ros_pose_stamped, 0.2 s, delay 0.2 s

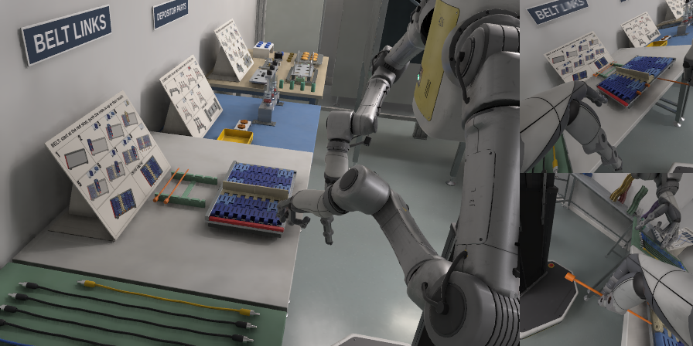R 258 -161 44, -3 0 -100, 3 100 0, 0, tips 17 41 134, 18 57 136, 7 48 72, -11 45 64. L 333 105 125, 0 -26 -97, -93 36 -10, 104, tips 9 10 133, 26 -110 135, 7 -113 135, -11 -44 71. Base. Camera 330 960 729, 13 -87 -48, -98 -18 6
right_pose: {position: {x: 0.2575, y: -0.1605, z: 0.0439}, orientation: {x: -0.013, y: -1.000, z: 0.002, w: 0.017}}
right_gripper: {position: 0.0000}
right_thumb: {thumb_x: 0.0170, thumb_y: 0.0410, thumb_z: 0.1344}
right_index: {index_x: 0.0177, index_y: 0.0567, index_z: 0.1358}
right_middle: {middle_x: 0.0067, middle_y: 0.0479, middle_z: 0.0717}
right_ring: {ring_x: -0.0108, ring_y: 0.0446, ring_z: 0.0640}
left_pose: {position: {x: 0.3331, y: 0.1054, z: 0.1252}, orientation: {x: 0.557, y: -0.821, z: 0.108, w: 0.072}}
left_gripper: {position: 0.1037}
left_thumb: {thumb_x: 0.0087, thumb_y: 0.0103, thumb_z: 0.1329}
left_index: {index_x: 0.0255, index_y: -0.1105, index_z: 0.1355}
left_middle: {middle_x: 0.0072, middle_y: -0.1127, middle_z: 0.1353}
left_ring: {ring_x: -0.0109, ring_y: -0.0436, ring_z: 0.0711}
base: {forward: 0.0000, left: 0.0000, turn_left: 0.000}

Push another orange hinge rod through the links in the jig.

right_pose: {position: {x: 0.2647, y: -0.1572, z: 0.0421}, orientation: {x: -0.022, y: -1.000, z: -0.003, w: 0.014}}
right_thumb: {thumb_x: 0.0168, thumb_y: 0.0473, thumb_z: 0.1327}
right_index: {index_x: 0.0187, index_y: 0.0492, index_z: 0.1333}
right_middle: {middle_x: 0.0067, middle_y: 0.0474, middle_z: 0.0721}
left_pose: {position: {x: 0.3332, y: 0.1054, z: 0.1251}, orientation: {x: 0.556, y: -0.821, z: 0.109, w: 0.072}}
left_thumb: {thumb_x: 0.0091, thumb_y: 0.0106, thumb_z: 0.1333}
left_index: {index_x: 0.0257, index_y: -0.1126, index_z: 0.1353}
left_middle: {middle_x: 0.0072, middle_y: -0.1129, middle_z: 0.1353}
left_ring: {ring_x: -0.0108, ring_y: -0.0435, ring_z: 0.0710}
